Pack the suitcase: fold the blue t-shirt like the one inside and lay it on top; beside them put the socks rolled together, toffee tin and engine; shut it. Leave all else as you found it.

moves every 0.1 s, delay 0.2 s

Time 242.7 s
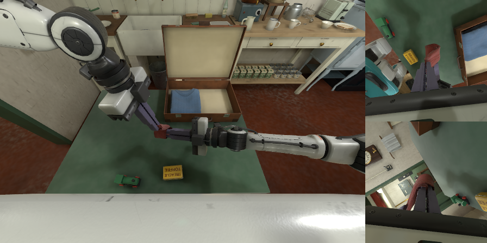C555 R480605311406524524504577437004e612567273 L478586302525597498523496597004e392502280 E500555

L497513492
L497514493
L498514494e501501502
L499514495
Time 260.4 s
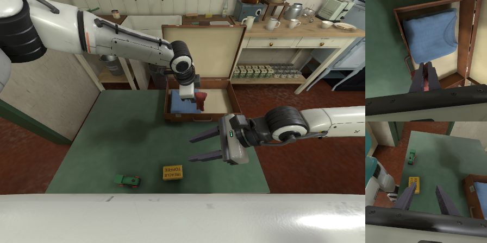C555 R506602290431572505506499600057e624534272 L516605356524591533504465594010e438515303 E500555

R498503494500497492504e488558499 L521507514503500499500e521511501
R497503495500497492500e481557501 L520508514504500499500
R498503496500498493504e476555499 L519508514504500499500
R498503495500498493500e474549499 L519507514504500499500
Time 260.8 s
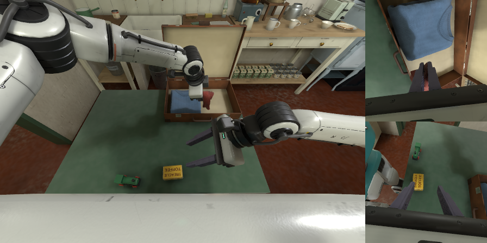C555 R505603287440580502501499600065e619558272 L525609362525589537504461592010e447520304 E500555

R498503495500498493504e470541501 L519506514504500499500
R498502495500498493500e469534503 L516509512
R498502494500498493503e468528504 L511514509
R498503495500497493500e468524504 L508518507
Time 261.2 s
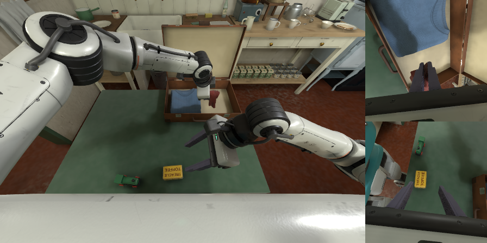C555 R504604285450587499497499600077e606576272 L534613369526588540504457590010e456527303 E500555

R497503495500497493504e469520504 L506520506
R498502495500498493500e470516504 L505520505
R498502495500498493500e471514503 L505519505
R498502496500498495500e479509502 L504513503
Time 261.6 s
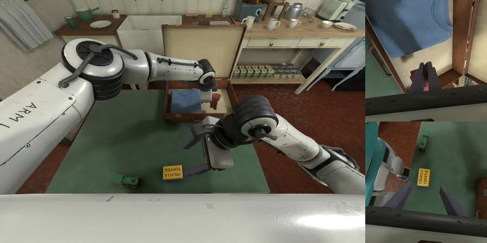C555 R503605283458591497494500600080e593586273 L536621371526588541504457590010e461535302 E500555

Re491503501 L501505502501500500500
hold
hold
hold
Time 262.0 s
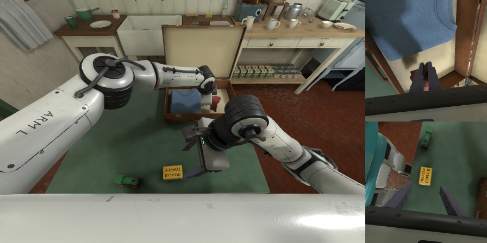C555 R503606282462593497492500600080e587589274 L537624371526587541504457590010e464538301 E500555

L500500500
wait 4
L500501502501500500500
L500503503
L500504503
L500504504501500500500
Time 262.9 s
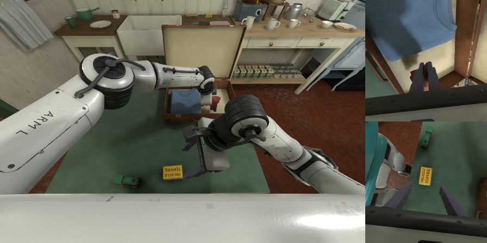C555 R503606282462593497492500600080e588588274 L537625372526587541504456590010e464539301 E500555

L500505504
L500504504501500499500
L500504504
L499504505502500500500
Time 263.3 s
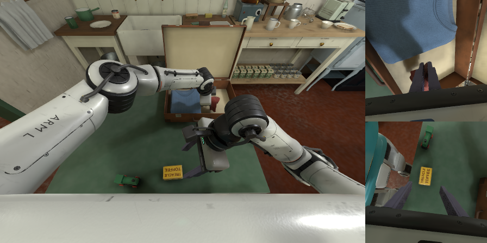C555 R503606282462593497492500600080e588588274 L537627374527587542504456589010e465541300 E500555

L500504504
L500504503
L500505502
L500506501
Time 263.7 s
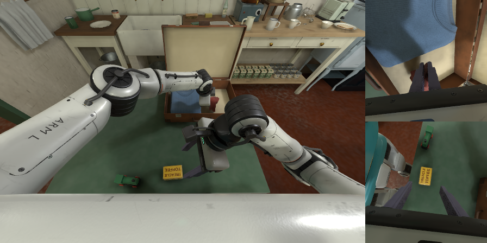C555 R503606282462593497492500600080e588588274 L536629375527586543504454589010e466544300 E500555

L500505500
L500504498
L500505497
L500504497
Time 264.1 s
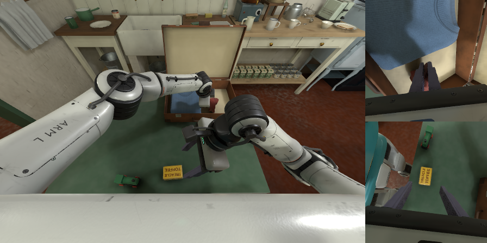C555 R503606282462593497492500600080e588588274 L536631375527586543504455589010e466545299 E500555

L500503496
L500502495500500500500e495503502
L500502495
L500502495
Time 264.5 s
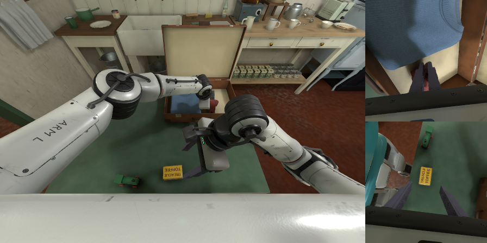C555 R503606282462593497492500600080e588588274 L536632373527586543504455589010e465546300 E500555

L500502495500500500500
L501502495
L500502495
L500502495499500500500
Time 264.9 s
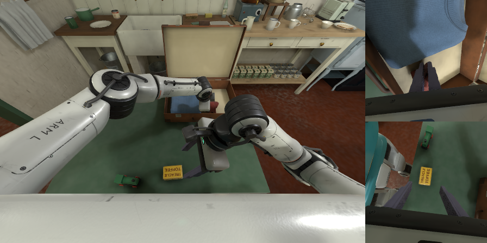C555 R503606282462593497492500600080e588588274 L537633371527587542504455589010e463545300 E500555

L500502495
L501501494498500500500
L500501494498500500500
L500501494497500500500
